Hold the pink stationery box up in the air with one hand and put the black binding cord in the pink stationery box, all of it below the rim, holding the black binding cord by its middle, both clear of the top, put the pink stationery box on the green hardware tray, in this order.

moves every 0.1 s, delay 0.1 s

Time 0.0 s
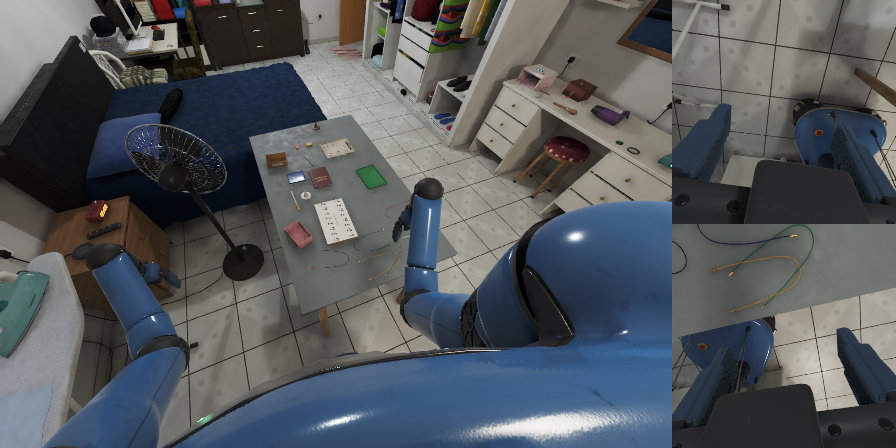C555 R563683366500600500595500532094e550650291 L353695320500600500595500532094e409640263

hold
B502497499
B505488497
B510477493
B516466490
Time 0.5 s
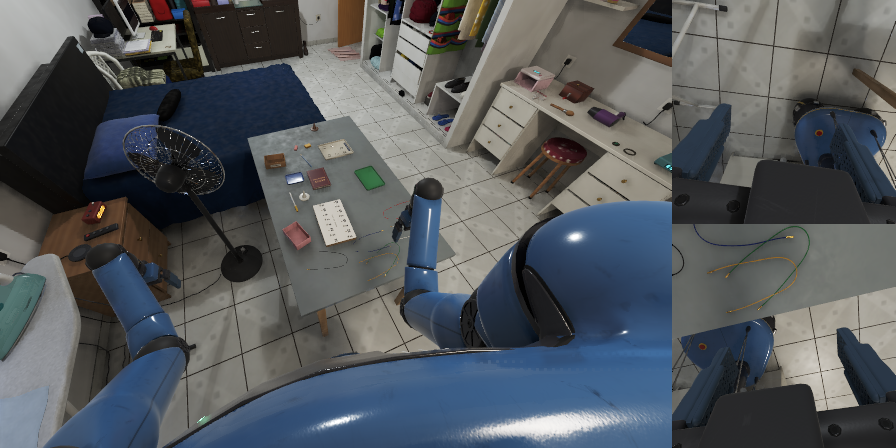C555 R564682366501600500595499532094e551650292 L354695321500600501595500532094e410641263

B520456487
B523448485
B525444484
B526443483
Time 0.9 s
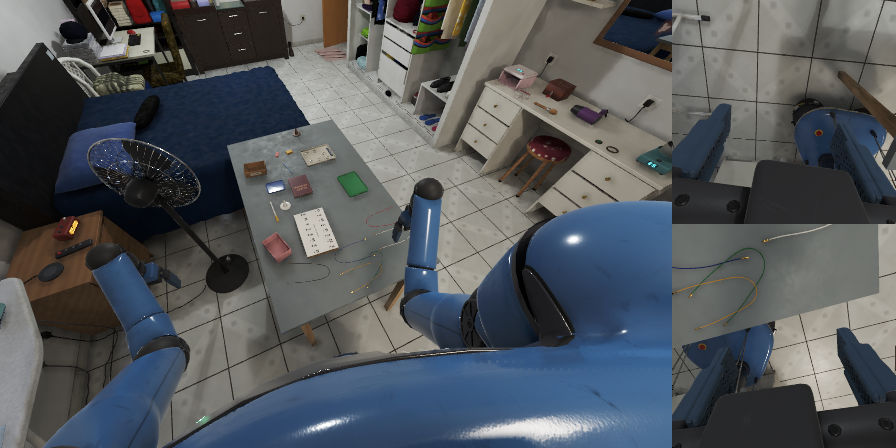C555 R563683365500600500595500532094e547650288 L353695320500600500595500532094e406640259

B525444483
B523447484
B521452486
B519459488
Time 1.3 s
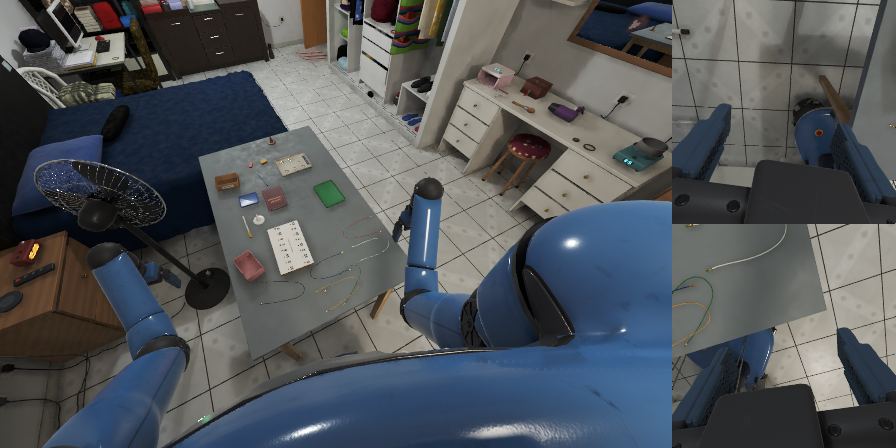C555 R563683365500600500595500532094e547650289 L353695320500600500595501532094e406640260

B514469491
B509480494
B504492497
hold
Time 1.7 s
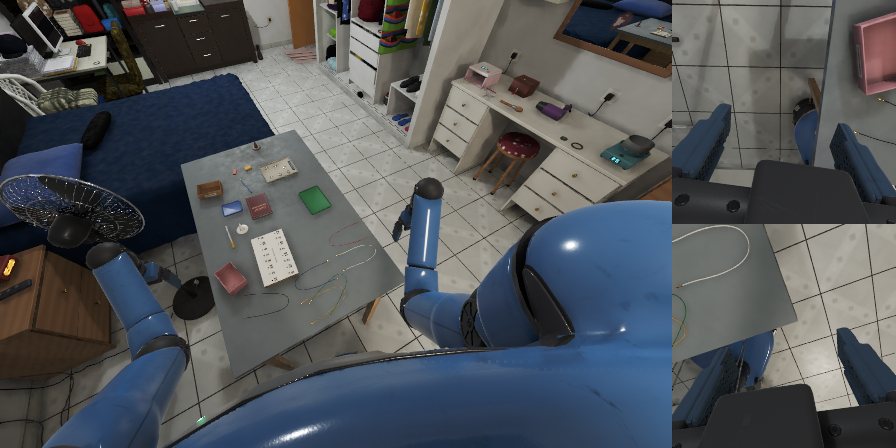C555 R562684365499600500595501532094e548650289 L352694319499600500595501532094e407640260

hold
hold
hold
hold
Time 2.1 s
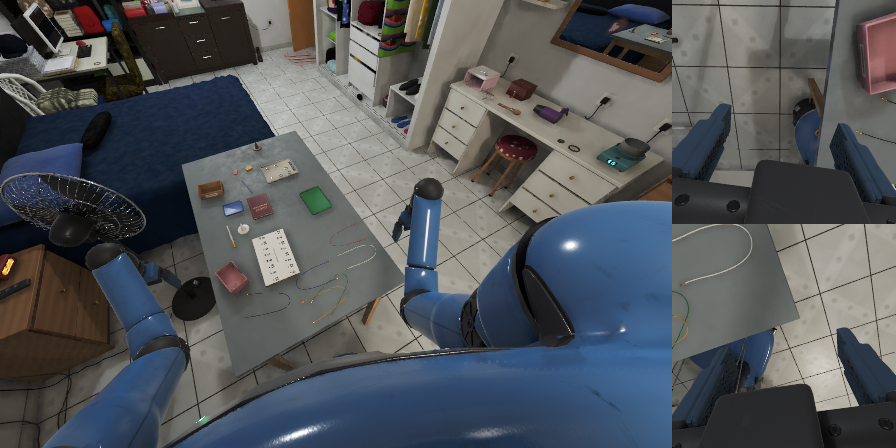C555 R564683366500600500595500532094e551650292 L354695321500600500595500532094e410641264

hold
hold
hold
R498498498
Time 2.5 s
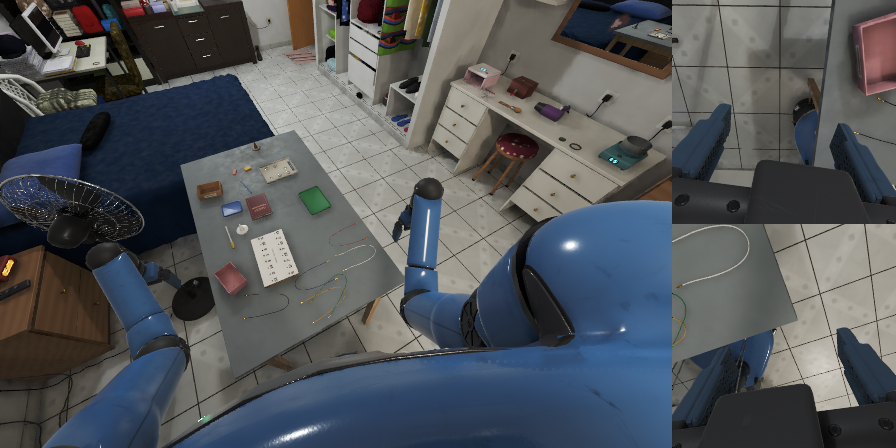C555 R563684365500600500595500532094e549650290 L353695320499600500595501532094e408640262

R499499499
R501503500e500503500 L500503500e500503500
R501510501e500509500 L501508501e500510500
R501517501e500517500 L501515501e500517500
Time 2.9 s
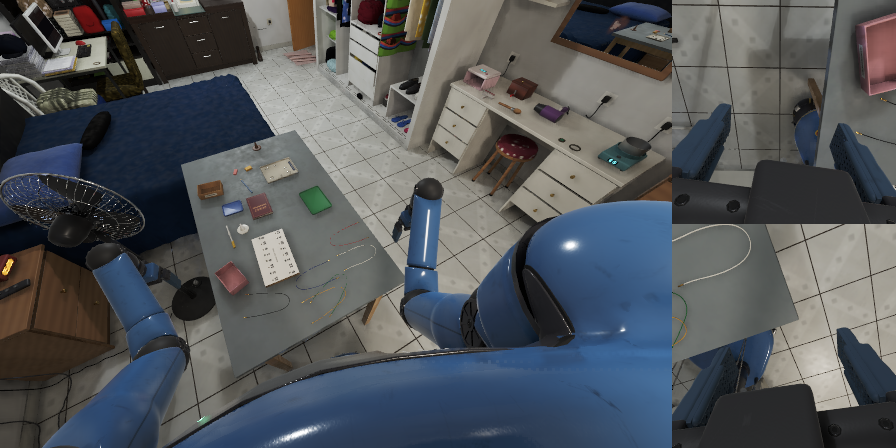C555 R563683366500600500595500532094e550649291 L353695320500600500595500532094e409640263

R500522500e500521500 L501521500e500521500
R500526499e500522498 L500527500e500522500
R499525499e500521498 L499526499e500521500
R500521500e500520500 L499521499e500520500
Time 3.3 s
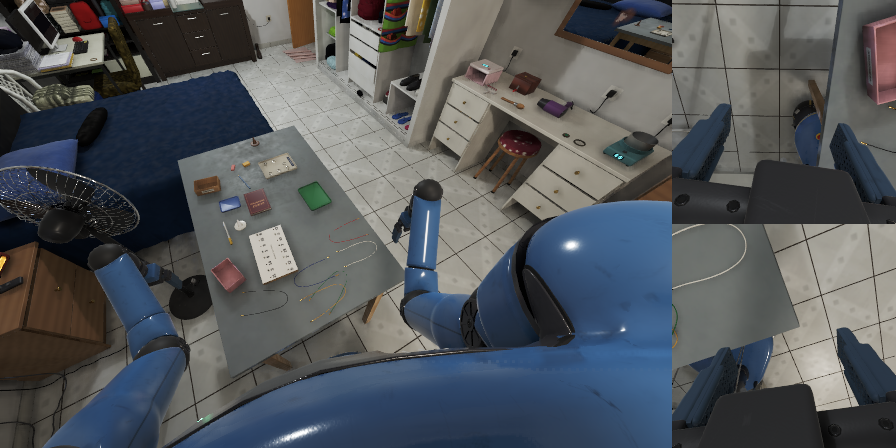C555 R563685365500600500595500532094e550649290 L353697320500600500595500532094e409639263

R500519500e500520500 L500519500e500520500
R501519500e500520500 L501519500e500520500
R500519500e500520500 L501519500e500520500
R500519500e500520500 L500519500e500520500
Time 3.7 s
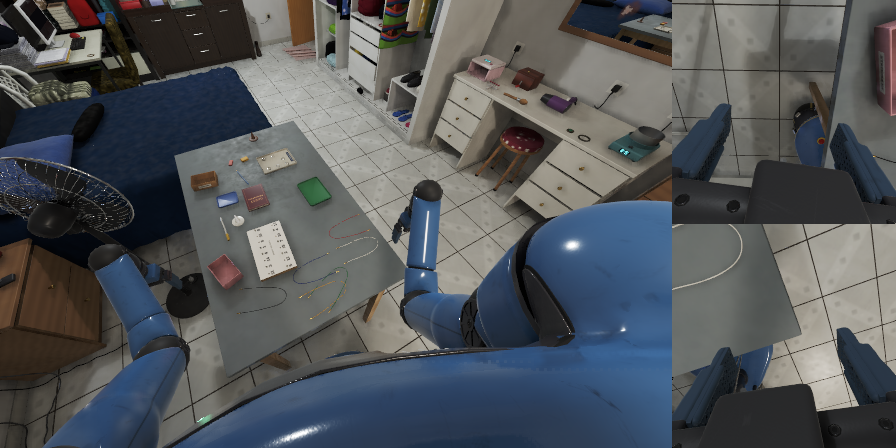C555 R563685366500600500595500532094e550649290 L353697320500600500595500532094e409639263

R500519500e500520500 L500519500e500520500
R500519500e500520500 L500519500e500520500
R500518500e500520500 L500518500e500520500
R500515500e500520501 L500515500e500520500
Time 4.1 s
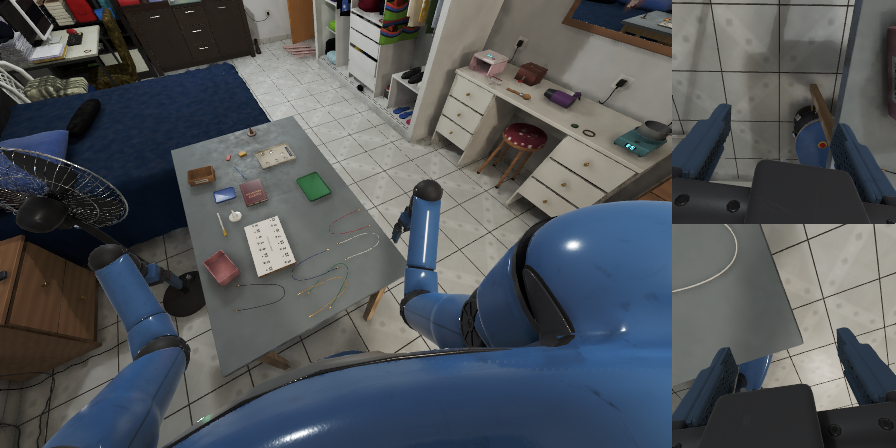C555 R563685366500600500595500532094e550649290 L353697320500600500595500532094e409639263

R500509500e500515502 L500509500e500515500
hold
hold
hold
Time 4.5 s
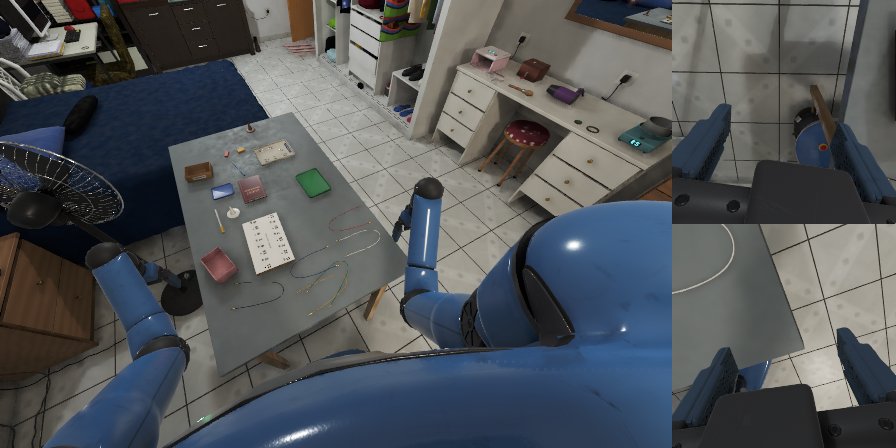C555 R563683366500600500595500532094e550650291 L353695320499600500595500532094e409641262

L500500499
hold
R495501498500500500460 L502500501
R485501494501500500460 L507500502502498501500
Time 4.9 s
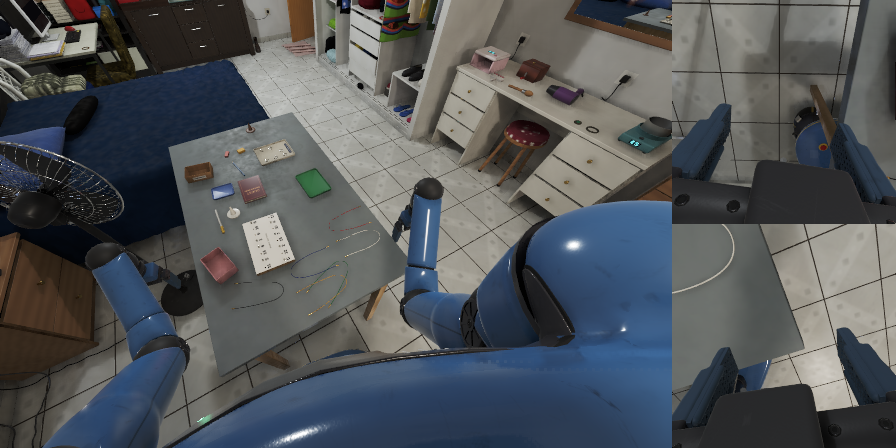C555 R563683366500600500595500532094e550650291 L353695320500600500595500532094e409640263

R474501489502501501460 L511499502503497502500
R464501485502501501460 L513499502503497502500
R458502483503501501460 L514499503503496502500
R454503482503501501460 L518500504504495502500
